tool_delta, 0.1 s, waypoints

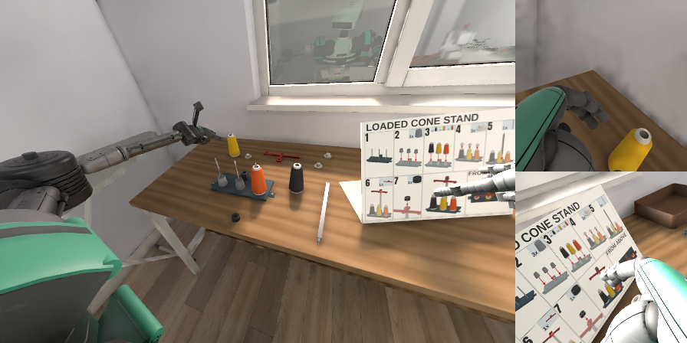R 357 246 233, -22 70 68, 95 -1 31, 96, tips 15 -12 123, 23 106 124, 6 106 125, -10 40 66, -21 39 60. L -224 334 715, 56 63 54, 69 1 -72, 57, tips 15 -11 124, 24 -82 125, 6 -83 125, -10 -41 66, -21 -39 59. Base. Head 33 28. Camera 484, -7 61 79, 99 11 0

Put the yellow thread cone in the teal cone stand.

R500501500500501499500t500500500i500500500m500500500r499500501l500499500 L502481532501501499499t500500500i500500500m500500500r500500499l500500499
